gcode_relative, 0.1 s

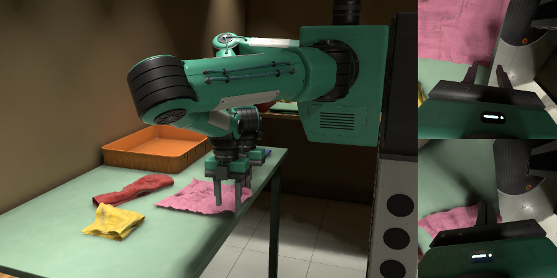R 313 35 20, -3 0 -100, -100 0 3, 2. L 305 232 46, -4 0 -100, -100 0 4, 44. Base. Camera -22 1191 489, 36 -90 -26, -93 -37 -1

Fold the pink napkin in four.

T1 G91 G1 X0.0 Y0.0 Z0.0 A0.0 B0.0 C0.0 S3.5
T2 G91 G1 X-0.6 Y-0.7 Z-8.0
